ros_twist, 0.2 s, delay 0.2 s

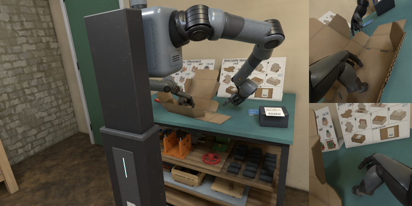R 594 -205 43, 3 75 -66, 96 -20 -19, 37, tips 16 10 124, 27 83 125, 6 44 75, -13 40 66. L 483 27 19, 0 0 -100, -70 72 -1, 33, tips 15 -13 123, 27 -80 125, 6 -44 73, -13 -40 65. Base. Camera -665 -506 482, 79 53 -30, 53 -84 -10

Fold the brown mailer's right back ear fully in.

right_twist: {linear: {x: -0.003, y: 0.007, z: -0.006}, angular: {x: -0.01, y: 0.02, z: 0.01}}
right_gripper: {position: 0.037}
right_thumb: {thumb_x: 0.000, thumb_y: 0.000, thumb_z: 0.000}
right_index: {index_x: 0.000, index_y: 0.000, index_z: 0.000}
right_middle: {middle_x: 0.000, middle_y: 0.000, middle_z: 0.000}
right_ring: {ring_x: 0.000, ring_y: 0.000, ring_z: 0.000}
left_twist: {linear: {x: 0.000, y: 0.000, z: 0.000}, angular: {x: 0.00, y: 0.00, z: 0.00}}
left_gripper: {position: 0.033}
left_thumb: {thumb_x: 0.000, thumb_y: 0.000, thumb_z: 0.000}
left_index: {index_x: 0.000, index_y: 0.000, index_z: 0.000}
left_middle: {middle_x: 0.000, middle_y: 0.000, middle_z: 0.000}
left_ring: {ring_x: 0.000, ring_y: 0.000, ring_z: 0.000}
cmd_vel: {linear: {x: 0.000, y: 0.000}, angular: {z: 0.00}}
